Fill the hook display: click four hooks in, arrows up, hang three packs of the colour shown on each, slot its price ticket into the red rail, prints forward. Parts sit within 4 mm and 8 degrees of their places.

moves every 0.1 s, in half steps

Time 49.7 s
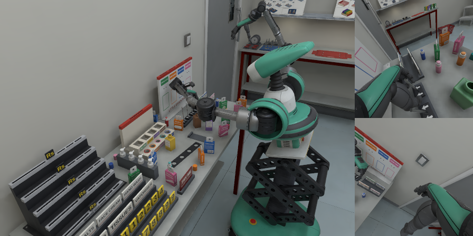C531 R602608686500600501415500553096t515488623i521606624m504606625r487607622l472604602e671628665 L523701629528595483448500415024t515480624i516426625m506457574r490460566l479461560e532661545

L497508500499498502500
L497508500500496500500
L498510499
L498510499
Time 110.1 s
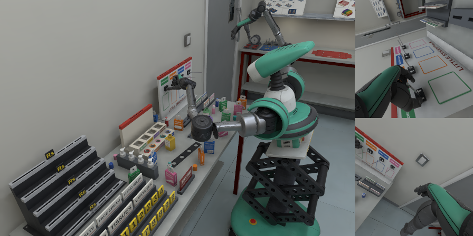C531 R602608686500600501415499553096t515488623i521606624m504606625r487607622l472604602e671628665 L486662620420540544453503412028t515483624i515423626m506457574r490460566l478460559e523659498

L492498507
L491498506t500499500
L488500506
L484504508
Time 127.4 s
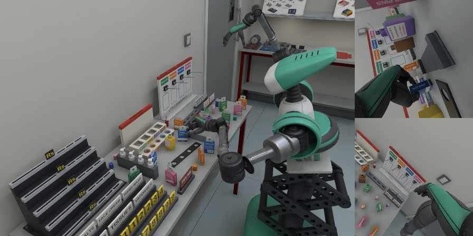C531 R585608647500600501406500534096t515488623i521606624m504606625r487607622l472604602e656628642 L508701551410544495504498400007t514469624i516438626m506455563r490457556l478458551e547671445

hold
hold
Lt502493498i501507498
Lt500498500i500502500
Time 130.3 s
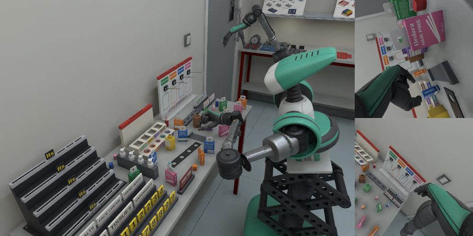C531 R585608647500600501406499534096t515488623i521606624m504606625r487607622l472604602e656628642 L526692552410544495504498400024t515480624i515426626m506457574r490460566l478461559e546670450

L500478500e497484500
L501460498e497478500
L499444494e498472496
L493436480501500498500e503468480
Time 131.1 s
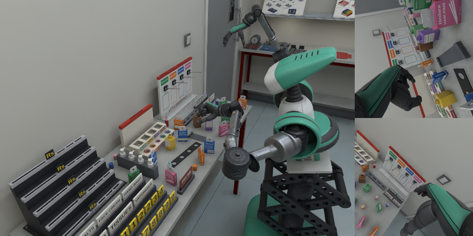C531 R585608647500600501406500534096t515488623i521606624m504606625r487607622l472604602e656628642 L522674540412548496504498400024t515480624i515426626m506457574r490460566l478461559e550660436

L462470401500500490500
L461470400500500490500
L459472401500500490500
L459472401500500490500
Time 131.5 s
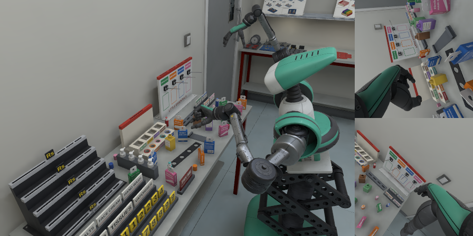C531 R585608647500600501406500534096t515488623i521606624m504606625r487607622l472604602e656628642 L514668519416554496504498400024t515480624i515426626m506457574r490460566l478461559e566657416

L461472400498500489500
L461470400498500489500
L462472401501500488500
L462472401501500488500
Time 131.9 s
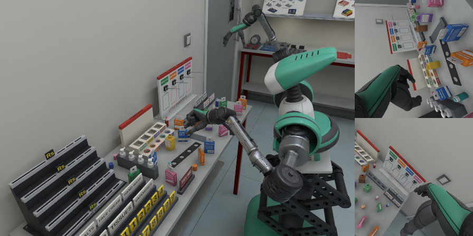C531 R585608647500600501406500534096t515488623i521606624m504606625r487607622l472604602e656628642 L506662498420560496504499400024t515480624i515426626m506457574r490460566l478461559e581655406

L462472401500500490500
L461472403498500489500
L461472403500500487500
L461472403501500488500
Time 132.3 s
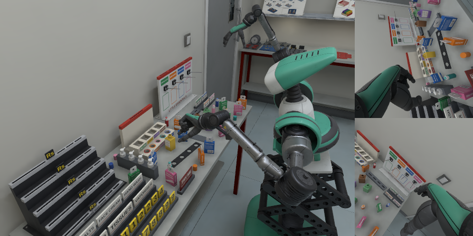C531 R585608647500600501406499534096t515488623i521606624m504606625r487607622l472604602e656628642 L498656478425566496504499400024t515480624i515426626m506457574r490460566l478461559e589654402

L463472404500500490500
L467476412499500492500
L471478425499500492500
L478484446
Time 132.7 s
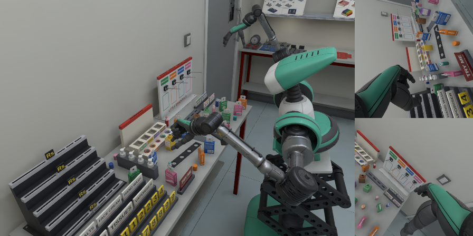C531 R585608647500600501406499534096t515488623i521606624m504606625r487607622l472604602e656628642 L491651459429570497503499400024t515480624i515426626m506457574r490460566l478461559e588654402

L487490468500500497500
L495496484
hold
hold
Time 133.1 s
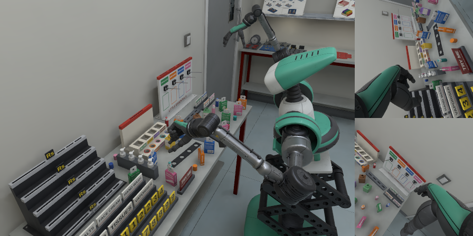C531 R585608647500600501406499534096t515488623i521606624m504606625r487607622l472604602e656628642 L490650455430571497503499400024t515480624i515426626m506457574r490460566l478461559e588653403

hold
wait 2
L499500502
hold
hold
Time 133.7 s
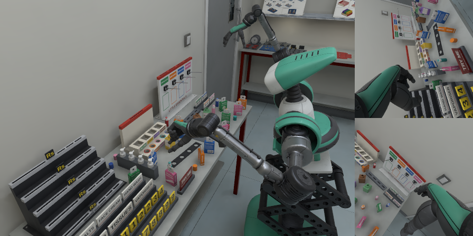C531 R585608647500600501406499534096t515488623i521606624m504606625r487607622l472604602e656628642 L489650455430571497503499400024t515480624i515426626m506457574r490460566l478461559e587653403

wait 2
R499500502503498500500
R498500503507496500500
R494500505513494502500
R492500507519490502500
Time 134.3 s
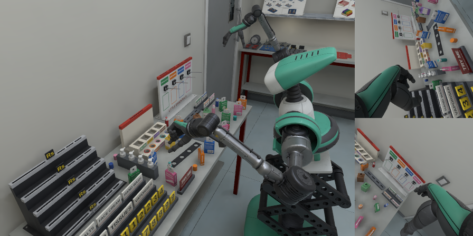C531 R584608648499600506405497532096t515488623i521606624m504606625r487607622l472604602e656628642 L489650455430571497503499400024t515480624i515426626m506457574r490460566l478461559e587653403

R490502510524486501500
R489502512530484500500
R486500515537482501500
R484498515543478500500
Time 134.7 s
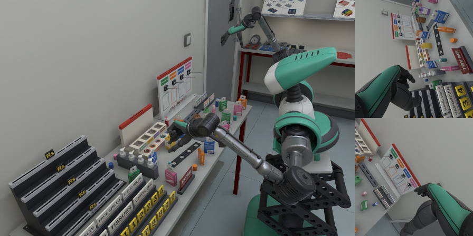C531 R581608651497596526402491520096t515488623i521606624m504606625r487607622l472604602e657629642 L489650455430571497503499400024t515480624i515426626m506457574r490460566l478461559e587653403

R481494515548474499500
R478492516555472497500e512506501
R478488516561472496500e514506501
R478482513568470494500
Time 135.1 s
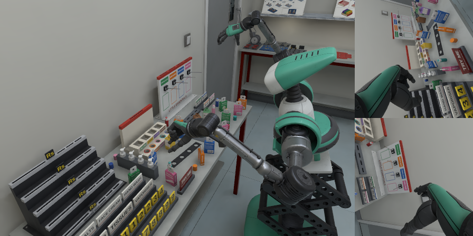C531 R576606656490579560401490497096t515488623i521606624m504606625r487607622l472604602e659631643 L489650455430571497503499400024t515480624i515426626m506457574r490460566l478461559e587654403

R476478509573468490500
R473472502580468488500
R474466495586468485500
R471460483595468484500e515514504
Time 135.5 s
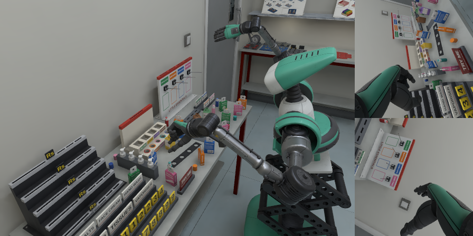C531 R571598658478537590404507474096t515488623i521606624m504606625r487607622l472604602e660633644 L489650455430571497503499400024t515480624i515426626m506457574r490460566l478461559e587654403

R460458467601466486500e515516504
R439464454596464493500e506518505
R417482444580460500500e497522508
R407498437564456508500e495518506
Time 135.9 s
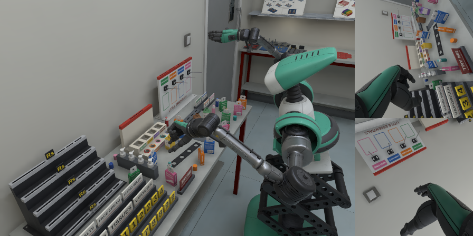C531 R558588648456476587413533465096t515488623i521606624m504606625r487607622l472604602e661637644 L490650455430571497503499400024t515480624i515426626m506457574r490460566l478461559e587654403

R412512423557452511500e494518505
R423522409554448511500e494520505
R430532397546446512500e491518506
R430536397526440512500e482508504
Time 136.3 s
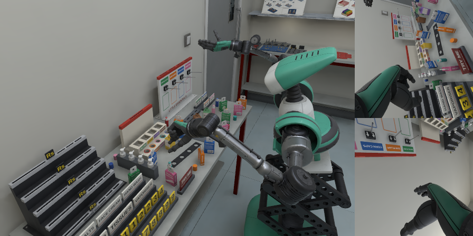C531 R540591629435444551424543451096t515488623i521606624m504606625r487607622l472604602e659640646 L490650455430571497503499400024t515480624i515426626m506457574r490460566l478461559e587654403

R428542403501436508500e470500503
R432546408483432502500e464492501
R443544394493430500500e452484497
R464530359531434509500e445476493
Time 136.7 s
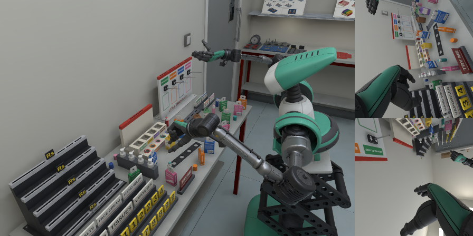C531 R526600606421442517454540421096t515488623i521606624m504606625r487607622l472604602e652639646 L489650455430571497503499400024t515480624i515426626m506457574r490460566l478461559e587654403

R487524332569442522500e441468488
R506538324589448528500e441464482
R517560335594448529500e443464479
R527582349592448527500e444468478
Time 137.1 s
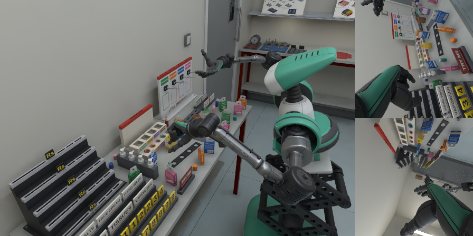C531 R527608568438438452472575440096t515488623i521606624m504606625r487607622l472604602e640632642 L489650455430571497503499400024t515480624i515426626m506457574r490460566l478461559e587654403

R531600373592450527500e445472476
R533604397591454529500e451474475
R530592417589460538500e457474475
R527578435585462544500e464474475
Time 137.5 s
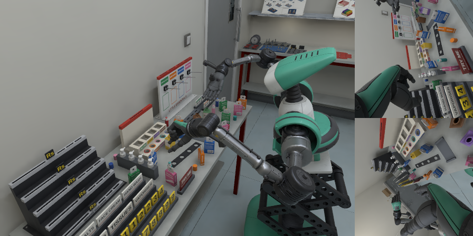C531 R535630544472475407464592487096t515488623i521606624m504606625r487607622l472604602e629627637 L489650455430571497503499400024t515480624i515426626m506457574r490460566l478461559e587654403

R523570450579464548500e467476475
R518566463575464547500e471478475
R511562473572466544500e472478474
R505556484569466542500e474480475
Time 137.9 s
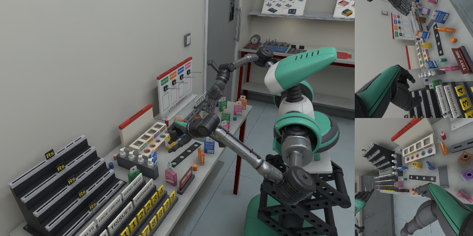C531 R540646535497524403433572520096t515488623i521606624m504606625r487607622l472604602e623623632 L490650455430571497503499400024t515480624i515426626m506457574r490460566l478461559e587654403

R500548490563468540500e477480475
R496540495558472536500e478482476
R494534498555474534500e480486477
R492526501551476532500e483488479
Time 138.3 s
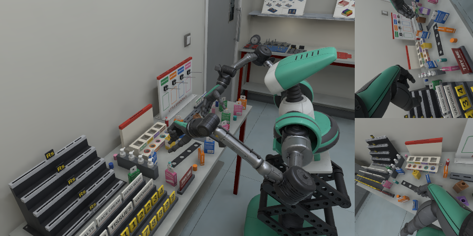C531 R539657535503563422412539528096t515488623i521606624m504606625r487607622l472604602e619619627 L490650455430571497503499400024t515480624i515426626m506457574r490460566l478461559e587653403

R489520502545478529500e485488481
R489514502539482525500e486488482
R490510503534484521500e489490484
R492508501529486517500e490494487
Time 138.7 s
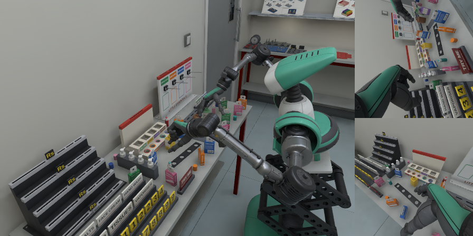C531 R537661536499583444404514523096t515488623i521606624m504606625r487607622l472604602e616617623 L490650455430571497503499400024t515480624i515426626m506457574r490460566l478461559e587654403

R492506501525488517500e491494488
R492502501520492513500
R496502502513494510500
R499500502508496506500
